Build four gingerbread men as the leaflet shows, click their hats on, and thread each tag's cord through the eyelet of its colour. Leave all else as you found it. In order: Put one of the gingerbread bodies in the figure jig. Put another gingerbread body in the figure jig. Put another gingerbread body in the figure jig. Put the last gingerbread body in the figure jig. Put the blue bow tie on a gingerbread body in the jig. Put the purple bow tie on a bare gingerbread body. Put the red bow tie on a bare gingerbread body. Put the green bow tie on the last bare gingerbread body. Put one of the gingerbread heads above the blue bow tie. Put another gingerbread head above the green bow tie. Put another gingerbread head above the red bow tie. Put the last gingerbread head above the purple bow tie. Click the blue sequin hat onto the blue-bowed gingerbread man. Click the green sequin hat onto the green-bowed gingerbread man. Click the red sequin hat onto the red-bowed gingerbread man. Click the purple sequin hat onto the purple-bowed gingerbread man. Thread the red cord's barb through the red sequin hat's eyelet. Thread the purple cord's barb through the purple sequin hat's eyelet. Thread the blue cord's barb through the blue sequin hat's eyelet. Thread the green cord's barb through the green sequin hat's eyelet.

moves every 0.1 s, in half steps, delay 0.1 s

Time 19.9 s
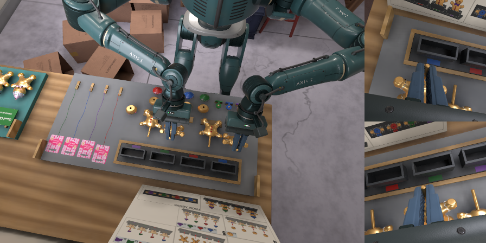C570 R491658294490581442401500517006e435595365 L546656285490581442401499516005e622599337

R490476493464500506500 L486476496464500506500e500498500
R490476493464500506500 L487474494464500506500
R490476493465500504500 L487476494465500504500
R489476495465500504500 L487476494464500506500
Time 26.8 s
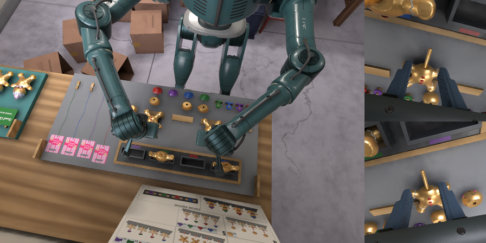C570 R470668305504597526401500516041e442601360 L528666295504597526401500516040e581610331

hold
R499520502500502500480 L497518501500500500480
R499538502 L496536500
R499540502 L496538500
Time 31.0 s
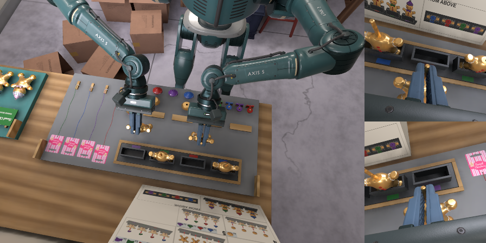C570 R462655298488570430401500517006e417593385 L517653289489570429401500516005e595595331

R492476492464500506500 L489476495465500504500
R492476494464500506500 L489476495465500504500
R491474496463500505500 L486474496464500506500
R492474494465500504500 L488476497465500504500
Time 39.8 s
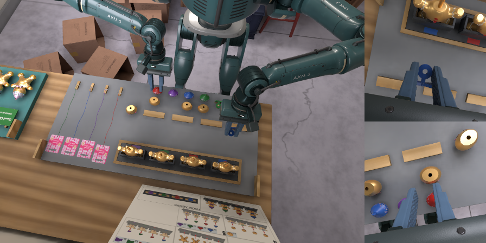C570 R477663343494594467401500517025e413592390 L542654296494594466401500516021e617592336

L487474420500500500500
L491480437
L493488456
L496494479498500499500
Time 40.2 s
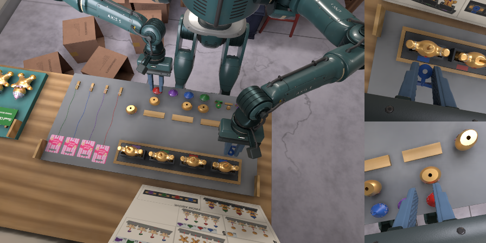C570 R477663343494594467401500517025e413592390 L539649280494594467401500516021e609593334

L499498493
hold
hold
L496500483
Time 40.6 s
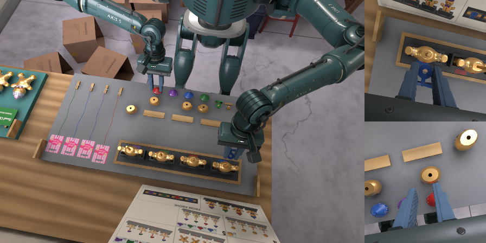C570 R477663343494594467401500517025e413592390 L539648278494594466401500516021e607593333

L493502466499502502500
L493506471
L497506481
L498506490
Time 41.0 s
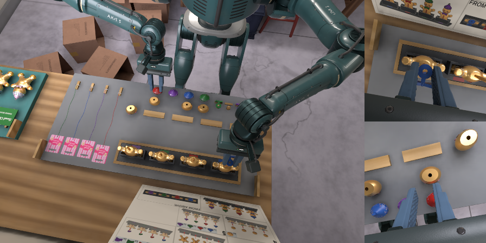C570 R477663343494594467401500517025e413592390 L538649272494594466401499517021e604595332

L497510497
L500512500
L500514500e498502499
Re502494501 L500522500e500502500
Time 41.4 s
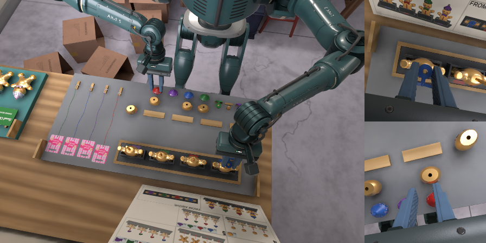C570 R477663343494594467401500517025e413592390 L538651272493594466401499517021e603596332

L499530502
L499534502
L502532501
L500518500
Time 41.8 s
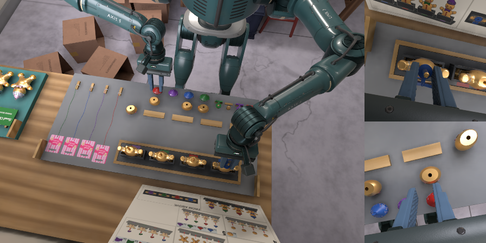C570 R477663343494594467401500517025e414591390 L537658272493594466401499517021e603598332

hold
hold
L500500500500500500513
hold
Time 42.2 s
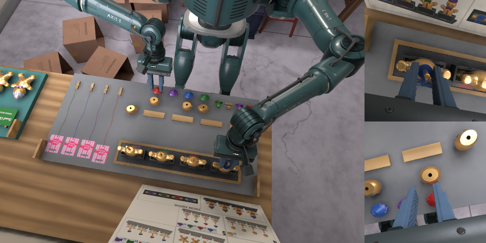C570 R477663343494594467401500517025e414591390 L537659272493594466401499517022e603599331

hold
hold
R503500499500500500518
R521502496
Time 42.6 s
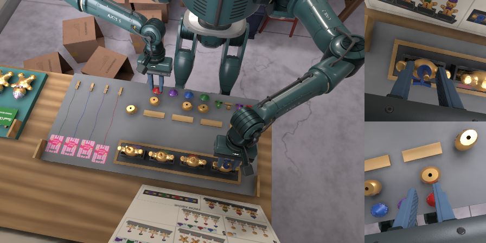C570 R477663343494594467401500517025e414591390 L537659272493594466401499517034e603599331

R544504493
R566506490
R582508488 L500496500
R591508488 L500476500
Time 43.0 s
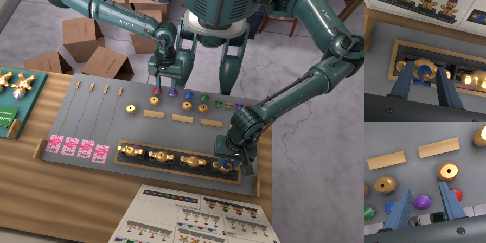C570 R491664341494594467401500517043e425590376 L537659272494594466401499517034e603599331

R593508486e587492427 L504452502
R594508485 L519442513502500501500
R596508485 L539446526
R596510485 L563476541504500500500
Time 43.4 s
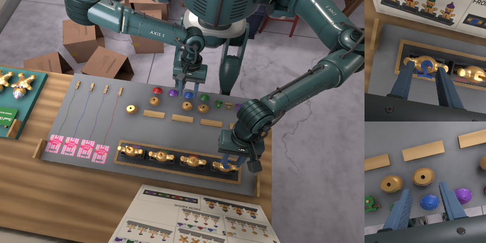C570 R512666338494594467401500517043e445590361 L542648275493594466401499517034e609594333

R596508485 L580504553505500498500e586490529
R596508485 L588516558505500498500e589496535
R596508485 L589518561505500498500e591502542
R596510485 L588518558505498498500
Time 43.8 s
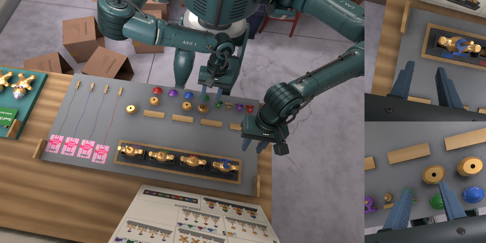C570 R531668334494594467401500517043e460592354 L558649285494595469401499517034e623593338

R594508485 L588520558507498499500
R587508486 L590520559507500499500
R577506488 L589518561505500498500
R561506490e556506503 L587518560505500498500
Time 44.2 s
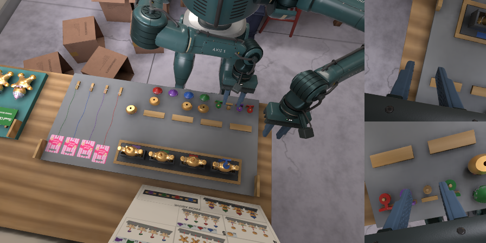C570 R551670331494594467401499517043e480596351 L578653298495596473401499516034e642596350

R543504493 L588518558507500499500
R521502496 L588518558507500499500
L585518559505500498500
L582516556505500498500
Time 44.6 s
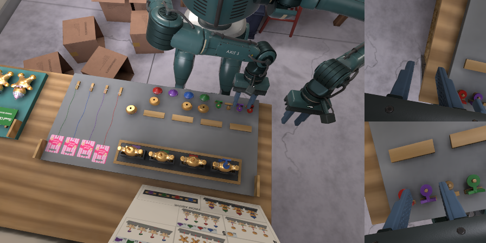C570 R559671330494594466401500517043e490597351 L599658313496597476401500516034e661603371

L574514550505500498500
L559512539505500498500
L542508529
L520504513
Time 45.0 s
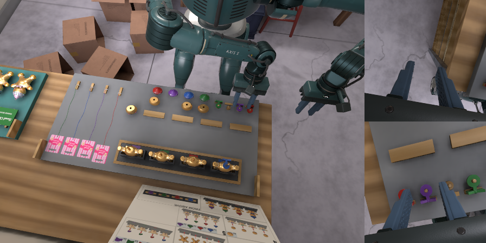C570 R558670330494594466401500517043e490597351 L613661321496598479401500517034e667608386

L507502505
R501500498
hold
R502502501500500500489
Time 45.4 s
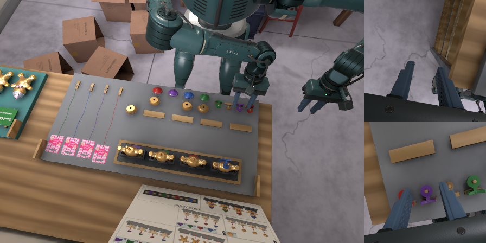C570 R558670330494594466401500517043e490597351 L613661322497598479401500517034e667609387

R501514503
R502526501
R502528501
R501524503
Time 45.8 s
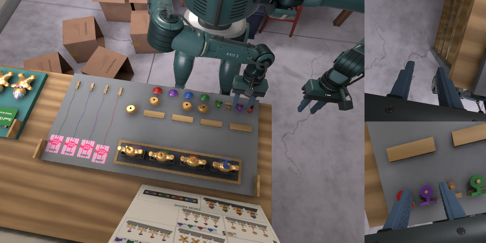C570 R559674330494594466401500517043e490599351 L613661322497598479401500517034e667609387

R501522503
R502520501
R500512500
R500504500
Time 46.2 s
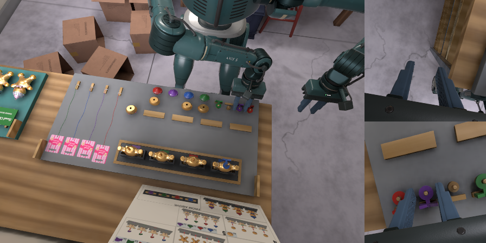C570 R559679330494594466401500517032e491602351 L613661322497598479401500516034e667608387

hold
R500500500500500500468
hold
hold
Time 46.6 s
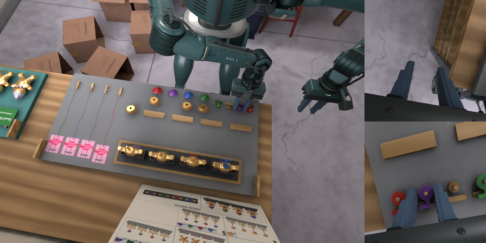C570 R559679330494594466401500517022e491602351 L613661322497598479401500517034e667608387

hold
R500498500
R500486500
R498470499
R498454499
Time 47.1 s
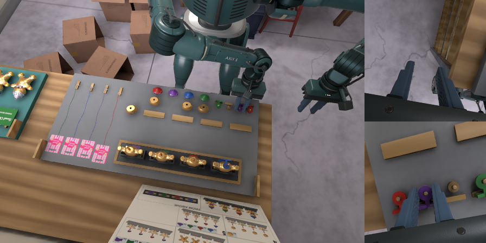C570 R559678330494594466401500517021e491602351 L613661322497598479401500517034e667608387

R491444496
R459450484
R426464470e426470500
R410476462e413474503
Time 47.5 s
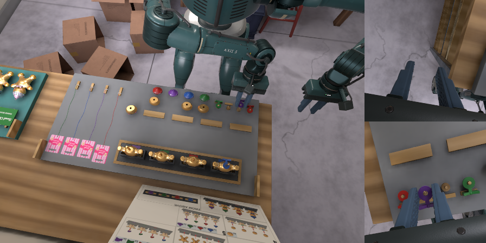C570 R553666328494594466401500517021e481594351 L614661322497598479401500516034e667609387

R403480462
R403484462
R402484459
R404484460
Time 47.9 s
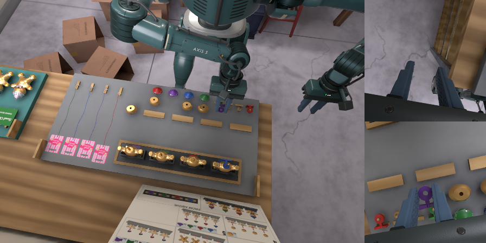C570 R534662321495594466401500517021e465592353 L613661322497598479401500517034e667608387

R403484462
R403484462e425490532
R403484462
R404482460
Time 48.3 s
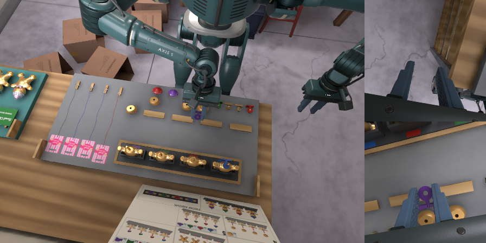C570 R512659312495594467401500517021e447591359 L613661322497598479401500517034e667608387

R402482459
R402482459
R404484460
R404484460e463500530
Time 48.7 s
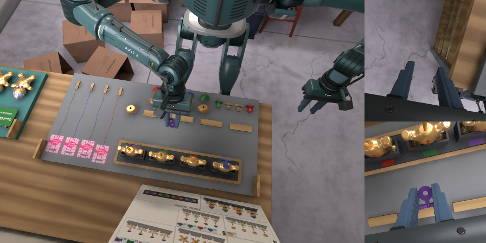C570 R488654303495594467401500517021e432592369 L613661322497598479401500517034e667609387

R405484463
R409484464
R417486466
R435488474
